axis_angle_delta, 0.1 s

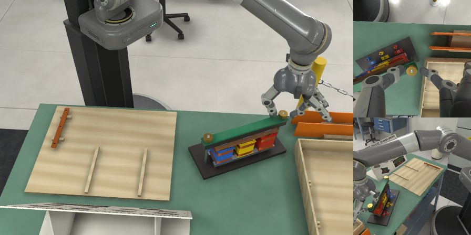R 789 55 968, 0 0 -100, 77 64 0, 38, tips 0 -32 176, 30 124 157, 0 30 178, -30 124 157. Base. Camera 1080 -723 1795, -46 48 -75, 72 70 1

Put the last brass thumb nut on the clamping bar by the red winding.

position: 0.0 -0.1 0.0; rotation: 0.00 0.00 1.00 24.7; gripper: 3.8; thumb: 0.0 0.0 0.0; index: 0.0 0.0 0.0; middle: 0.0 0.0 0.0; ring: 0.0 0.1 0.0
base: 0.0 0.0 0.0
